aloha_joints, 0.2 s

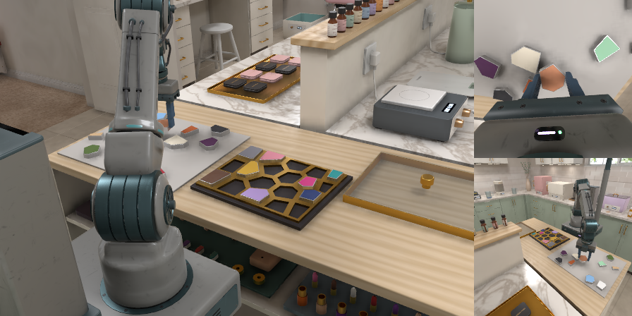R joints -32 41 12 81 -9 59 28, 517 378 56, 0 0 -100, -30 95 0, 50. Torso joints 478. Camera -382 -544 609, 71 52 -47, 57 -82 -5
[-0.554, 0.717, 0.212, 1.420, -0.157, 1.021, 0.493, 0.46, 0.478]

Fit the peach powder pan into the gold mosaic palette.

[-0.512, 0.606, 0.161, 1.605, -0.108, 0.940, 0.623, 0.37, 0.478]
